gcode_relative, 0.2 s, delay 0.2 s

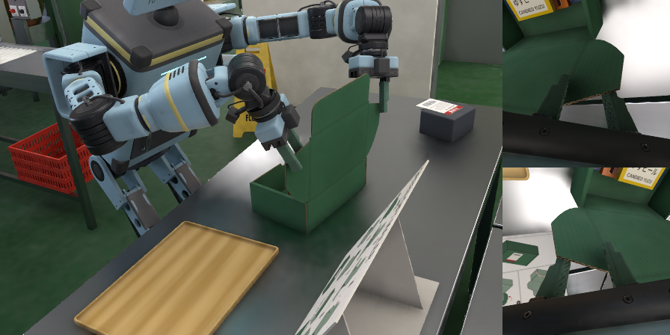R 660 -160 213, 25 35 -90, -46 86 21, 44. L 670 144 212, 23 -36 -91, 49 85 -21, 44. Base. Camera 1227 -916 710, -59 65 -48, 76 64 -8

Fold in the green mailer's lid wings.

T1 G91 G1 X-5.9 Y-0.2 Z-2.4 A-1.9 B1.5 C-3.3 S26.1
T2 G91 G1 X-6.0 Y1.0 Z-1.8 A2.2 B1.8 C3.0 S26.0
